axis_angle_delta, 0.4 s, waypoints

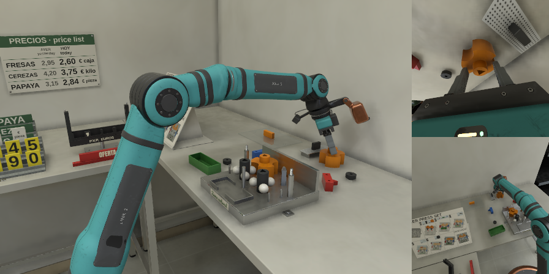R 855 330 59, 35 -12 -93, 34 94 0, 56. Camera 341 -632 446, 7 94 -32, 100 -9 -3

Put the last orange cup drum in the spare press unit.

position: 0.1 0.0 -0.2; gripper: 1.6
